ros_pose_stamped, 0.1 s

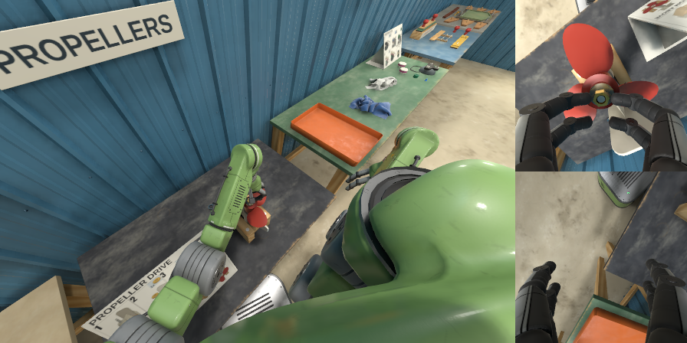R 247 -564 337, 0 0 -100, 67 74 0, 126, tips 18 -74 147, 18 74 147, -18 74 147, -18 -74 147. L 429 -139 280, 0 0 -100, 24 97 0, 24, tips 19 20 131, 18 -20 131, -18 -19 130, -18 19 130. Base. Camera 100 -32 933, 54 -24 -81, -40 -92 0
right_pose: {position: {x: 0.2468, y: -0.5644, z: 0.3374}, orientation: {x: 0.360, y: 0.933, z: -0.001, w: 0.000}}
right_gripper: {position: 0.1261}
right_thumb: {thumb_x: 0.0184, thumb_y: -0.0738, thumb_z: 0.1467}
right_index: {index_x: 0.0184, index_y: 0.0737, index_z: 0.1467}
right_middle: {middle_x: -0.0184, middle_y: 0.0737, middle_z: 0.1467}
right_ring: {ring_x: -0.0184, ring_y: -0.0737, ring_z: 0.1467}
left_pose: {position: {x: 0.4286, y: -0.1389, z: 0.2801}, orientation: {x: 0.122, y: 0.993, z: 0.002, w: 0.001}}
left_gripper: {position: 0.0237}
left_thumb: {thumb_x: 0.0186, thumb_y: 0.0196, thumb_z: 0.1307}
left_index: {index_x: 0.0184, index_y: -0.0201, index_z: 0.1306}
left_middle: {middle_x: -0.0184, middle_y: -0.0193, middle_z: 0.1304}
left_ring: {ring_x: -0.0184, ring_y: 0.0192, ring_z: 0.1304}
base: {forward: 0.0000, left: 0.0000, turn_left: 0.000}

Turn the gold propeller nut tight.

right_pose: {position: {x: 0.2468, y: -0.5644, z: 0.3375}, orientation: {x: 0.360, y: 0.933, z: -0.001, w: -0.001}}
left_pose: {position: {x: 0.4285, y: -0.1297, z: 0.2796}, orientation: {x: -0.137, y: 0.991, z: 0.003, w: -0.001}}
left_gripper: {position: 0.0238}
left_thumb: {thumb_x: 0.0185, thumb_y: 0.0199, thumb_z: 0.1307}
left_index: {index_x: 0.0184, index_y: -0.0210, index_z: 0.1305}
left_middle: {middle_x: -0.0184, middle_y: -0.0192, middle_z: 0.1304}
left_ring: {ring_x: -0.0184, ring_y: 0.0189, ring_z: 0.1302}
base: {forward: -0.0001, left: 0.0001, turn_left: 0.000}
